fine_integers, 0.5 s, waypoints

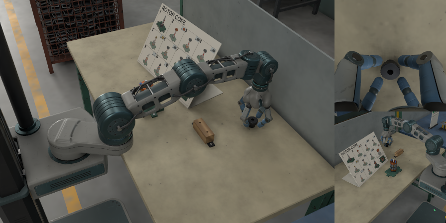R 743 -118 36, 0 0 -100, -28 96 0, 52, tips 0 -35 157, 35 0 158, 0 36 158, -35 0 157. Base. Camera -5 -918 1024, 32 67 -67, 90 -43 0
74272,-11831,3627,-4491,31078,-2,5197,0,-3524,15747,3536,0,15768,0,3574,15766,-3538,0,15746,0,0,0

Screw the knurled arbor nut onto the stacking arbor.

74294,-11835,3627,-4476,31071,-1,2860,0,-2635,15729,2683,0,15757,0,2720,15754,-2695,0,15734,7,1,4
